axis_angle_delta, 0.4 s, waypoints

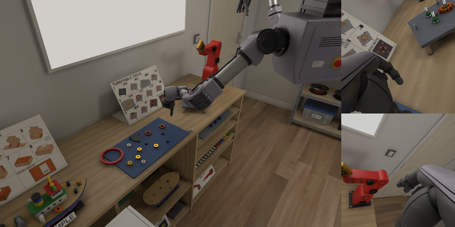R 622 38 645, 0 0 -100, 100 0 0, 96, tips 15 -12 123, 26 105 124, 5 106 125, -16 106 122, -40 102 103. L 391 548 94, 0 -1 -100, -100 6 0, 30, tips 15 -15 125, 23 -78 126, 5 -43 74, -11 -40 66, -27 -38 59. Base. Camera -838 778 891, 82 -15 -54, -18 -98 0

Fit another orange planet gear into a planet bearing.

right position: 0.0 0.0 -0.1
left position: -4.3 6.3 -3.3; rotation: 0.06 -0.03 1.00 4.1; gripper: 3.0; thumb: 0.0 0.0 0.0; index: 0.0 0.0 0.0; middle: 0.0 -0.1 -0.1; ring: 0.0 0.0 -0.1; little: 0.0 0.0 0.0
base: 0.0 -0.1 0.0
